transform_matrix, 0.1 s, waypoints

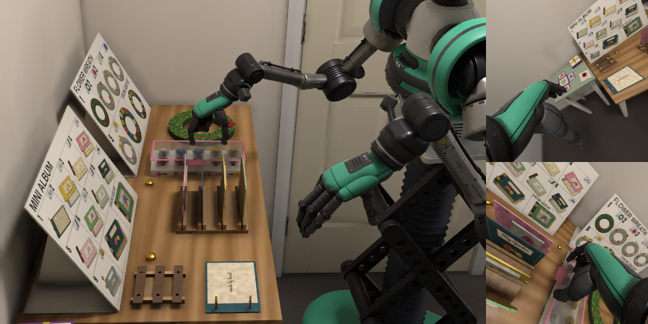R 531 -149 136, 0 1 -100, 100 -5 0, 45, tips 15 4 125, 15 86 126, 6 44 74, -10 40 66, -22 39 59. L 360 473 326, 0 0 -100, -100 0 0, 96, tips 15 12 123, 21 -106 124, 4 -106 125, -13 -107 122, -28 -104 102. Base. Camera 630 1263 924, -12 -85 -52, -99 12 3
right matrix: 0.054 0.999 -0.002 0.531 0.999 -0.054 0.006 -0.149 0.006 -0.002 -1.000 0.136; gripper: 0.045; thumb: 0.015 0.004 0.125; index: 0.015 0.086 0.126; middle: 0.006 0.044 0.074; ring: -0.010 0.040 0.066; little: -0.022 0.039 0.059
left matrix: -0.001 -1.000 0.001 0.360 -1.000 0.001 -0.001 0.473 0.001 -0.001 -1.000 0.326; gripper: 0.096; thumb: 0.015 0.012 0.123; index: 0.021 -0.106 0.124; middle: 0.004 -0.106 0.125; ring: -0.013 -0.107 0.122; little: -0.028 -0.104 0.102
base: 0.000 0.000 0.000

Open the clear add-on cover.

right matrix: 0.001 1.000 -0.001 0.551 1.000 -0.001 -0.001 -0.167 -0.001 -0.001 -1.000 0.101; gripper: 0.046; thumb: 0.015 0.002 0.124; index: 0.015 0.091 0.126; middle: 0.006 0.043 0.074; little: -0.020 0.039 0.060
left matrix: -0.001 -1.000 0.000 0.360 -1.000 0.001 -0.001 0.473 0.001 0.000 -1.000 0.326
